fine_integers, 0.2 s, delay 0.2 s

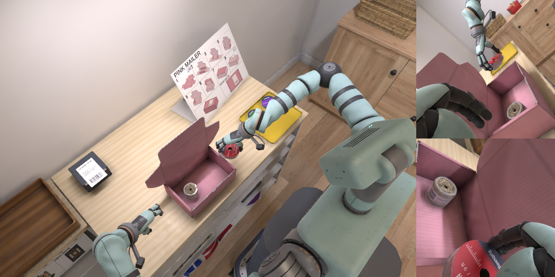R 463 -38 133, 0 -1 -100, 71 70 -1, 70, tips 13 0 105, 17 82 105, 3 82 105. L 432 363 203, 7 -25 -97, -24 94 -26, 47, tips 13 -10 105, 18 -69 105, 4 -70 105. Base. Camera 102 430 1131, 39 -37 -84, -71 -70 -2
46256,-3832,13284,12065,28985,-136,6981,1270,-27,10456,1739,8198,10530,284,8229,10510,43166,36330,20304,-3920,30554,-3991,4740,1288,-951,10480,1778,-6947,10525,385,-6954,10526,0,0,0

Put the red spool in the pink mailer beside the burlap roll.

47420,6691,12014,12104,28972,-34,5521,1329,2209,10409,1731,6810,10724,318,7530,10500,43159,36370,20291,-3920,30553,-4014,4792,1301,-918,10481,1774,-6978,10526,390,-6950,10525,3,-6,1
